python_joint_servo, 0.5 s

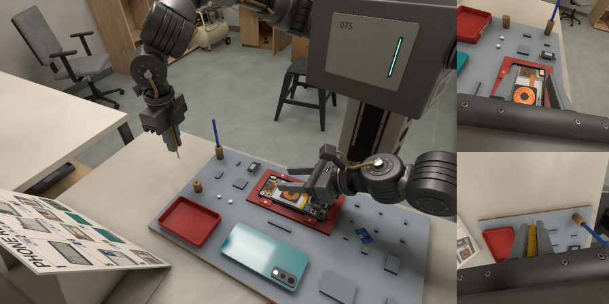R joints 120 11 -134 70 -64 40 -144, 636 -206 139, 0 0 -100, -94 -35 0, 14. L joints 74 46 -87 122 -24 -8 -102, 487 41 75, 24 -86 -44, -96 -27 0, 48. Torso joints 629. Camera 849 308 552, -45 -61 -65, -74 66 -10
right.servo_j([2.094, 0.185, -2.332, 1.220, -1.122, 0.704, -2.507])
right.gripper.move(0.014)
left.servo_j([1.285, 0.797, -1.526, 2.131, -0.412, -0.133, -1.787])
left.gripper.move(0.048)
torso.move(0.629)

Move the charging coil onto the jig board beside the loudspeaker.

right.gripper.move(0.000)
left.servo_j([1.194, 0.867, -1.515, 2.120, -0.309, -0.065, -1.896])
